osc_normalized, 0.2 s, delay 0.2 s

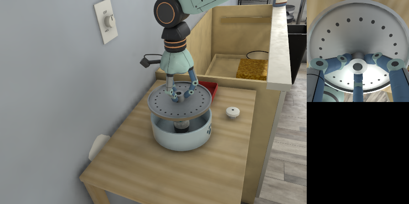R 473 1 992, 1 1 -100, -2 -100 -1, 26, tips 0 -20 146, 17 11 146, -19 12 146. Base. Camera 186 500 1373, 51 -65 -57, -83 -54 -13

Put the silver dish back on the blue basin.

[-0.001, -0.001, -0.006, 0.007, 0.007, 0.000, 0.84, 0.000, 0.000, 0.000, 0.000, 0.000, 0.000, 0.000, 0.000, 0.000, 0.000, 0.000, 0.000]
